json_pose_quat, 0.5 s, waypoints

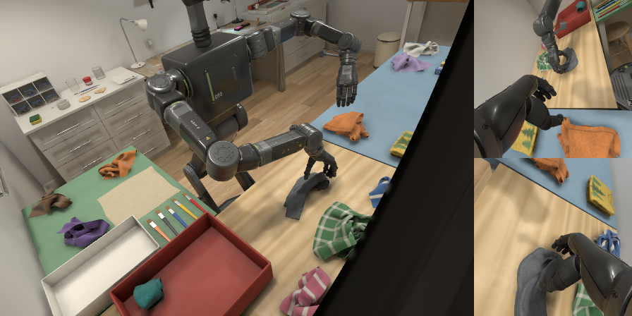R 410 93 844, -8 -26 -96, 30 92 -27, 80, tips 15 -1 124, 21 94 125, 4 94 125, -13 94 122, -28 95 107. L 331 374 1003, 4 -7 -100, -47 88 -8, 44, tips 15 -17 124, 21 -76 126, 4 -77 125, -13 -77 122, -28 -79 109. Base. Camera 843 -561 1619, -63 44 -64, 68 72 -17
{"right": {"position": [0.410, 0.093, 0.844], "rotation": [0.021, -0.155, -0.978, 0.135], "gripper": 0.080, "thumb": [0.015, -0.001, 0.124], "index": [0.021, 0.094, 0.125], "middle": [0.004, 0.094, 0.125], "ring": [-0.013, 0.094, 0.122], "little": [-0.028, 0.095, 0.107]}, "left": {"position": [0.331, 0.374, 1.003], "rotation": [0.011, -0.243, 0.969, -0.040], "gripper": 0.044, "thumb": [0.015, -0.017, 0.124], "index": [0.021, -0.076, 0.126], "middle": [0.004, -0.077, 0.125], "ring": [-0.013, -0.077, 0.122], "little": [-0.028, -0.079, 0.109]}, "base": [0.000, 0.000, 0.000]}

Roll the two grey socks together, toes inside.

{"right": {"position": [0.407, 0.084, 0.840], "rotation": [0.016, -0.156, -0.981, 0.111], "gripper": 0.095, "thumb": [0.015, -0.011, 0.123], "index": [0.021, 0.102, 0.125], "middle": [0.004, 0.104, 0.125], "ring": [-0.012, 0.105, 0.122], "little": [-0.028, 0.103, 0.103]}}
